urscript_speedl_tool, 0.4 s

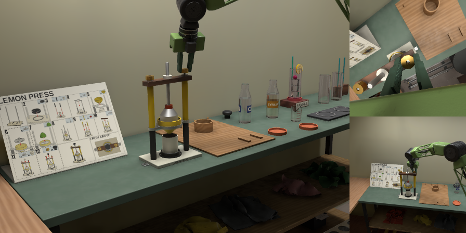R 26 228 1490, -11 94 32, 94 0 33, 26. Base. Camera 536, -1 25 97, 100 3 0

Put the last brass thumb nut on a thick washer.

speedl(in_tool([-0.001, 0.001, 0.006, 0.00, 0.01, 0.00]), a=5)
rq_move(166)
set_base([0.000, 0.000, 0.000])
